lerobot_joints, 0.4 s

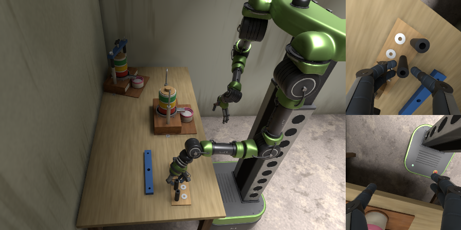R joints -70 -53 126 -26 -103 -41, 121 -250 75, 0 0 -100, -38 93 0, 115, tips 0 -67 145, 12 65 147, -12 65 147. L joints -1 -9 104 -19 -60 -149, 469 243 85, 0 0 -100, 91 42 0, 30, tips 0 24 145, 12 -22 147, -12 -23 147. Torso joints 649. Base. Camera 612 874 1135, -11 -73 -68, -99 10 6
{"right_j1.pos": -70.3, "right_j2.pos": -53.1, "right_j3.pos": 125.9, "right_j4.pos": -26.2, "right_j5.pos": -103.3, "right_j6.pos": -40.8, "right_grip.pos": 91, "right_thumb_x.pos": 0.0, "right_thumb_y.pos": -66.7, "right_thumb_z.pos": 145.2, "right_index_x.pos": 11.5, "right_index_y.pos": 65.0, "right_index_z.pos": 146.7, "right_middle_x.pos": -11.5, "right_middle_y.pos": 65.0, "right_middle_z.pos": 146.7, "left_j1.pos": -1.2, "left_j2.pos": -8.8, "left_j3.pos": 104.0, "left_j4.pos": -19.0, "left_j5.pos": -59.6, "left_j6.pos": -149.5, "left_grip.pos": 24, "left_thumb_x.pos": 0.0, "left_thumb_y.pos": 24.1, "left_thumb_z.pos": 145.4, "left_index_x.pos": 11.5, "left_index_y.pos": -22.2, "left_index_z.pos": 146.9, "left_middle_x.pos": -11.5, "left_middle_y.pos": -23.4, "left_middle_z.pos": 146.6, "t1.pos": 649.0, "forward.pos": 0.0, "left.pos": 0.0, "turn_left.pos": 0.0}

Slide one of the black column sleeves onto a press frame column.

{"right_j1.pos": -70.3, "right_j2.pos": -53.1, "right_j3.pos": 125.9, "right_j4.pos": -26.2, "right_j5.pos": -103.3, "right_j6.pos": -40.8, "right_grip.pos": 91, "right_thumb_x.pos": 0.0, "right_thumb_y.pos": -66.6, "right_thumb_z.pos": 145.3, "right_index_x.pos": 11.5, "right_index_y.pos": 65.3, "right_index_z.pos": 146.7, "right_middle_x.pos": -11.5, "right_middle_y.pos": 65.3, "right_middle_z.pos": 146.6, "left_j1.pos": -1.2, "left_j2.pos": -8.8, "left_j3.pos": 104.0, "left_j4.pos": -19.0, "left_j5.pos": -59.6, "left_j6.pos": -149.5, "left_grip.pos": 11, "left_thumb_x.pos": 0.0, "left_thumb_y.pos": 15.9, "left_thumb_z.pos": 145.4, "left_index_x.pos": 11.5, "left_index_y.pos": -12.5, "left_index_z.pos": 147.0, "left_middle_x.pos": -11.5, "left_middle_y.pos": -15.3, "left_middle_z.pos": 146.6, "t1.pos": 649.0, "forward.pos": -0.1, "left.pos": 0.2, "turn_left.pos": 0.0}
